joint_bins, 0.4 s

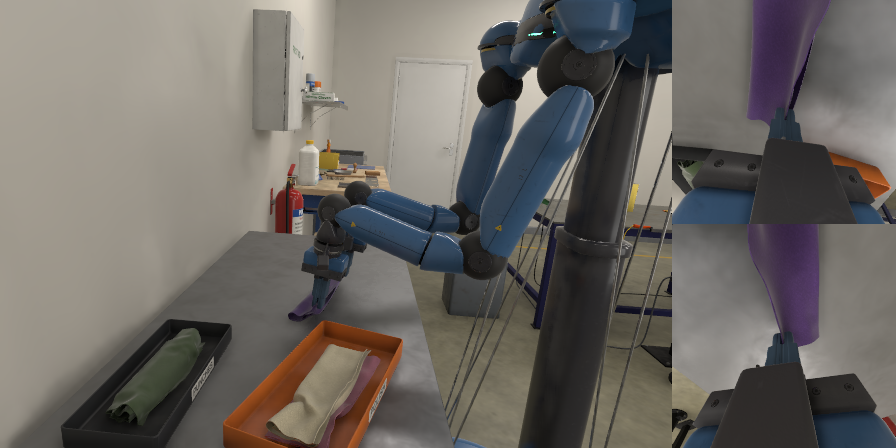R joints -14 3 105 -3 -101 -66, 461 -130 48, 12 -2 -99, 98 -18 12, 3. L joints -17 11 95 -1 -98 -84, 507 87 47, 12 -3 -99, -97 20 -12, 2. Torso joints 756. Base. Camera 414 1003 469, 7 -97 -24, -100 -8 5

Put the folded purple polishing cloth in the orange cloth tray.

128 128 128 128 128 128 14 128 128 127 128 129 128 14 128 128 128 128
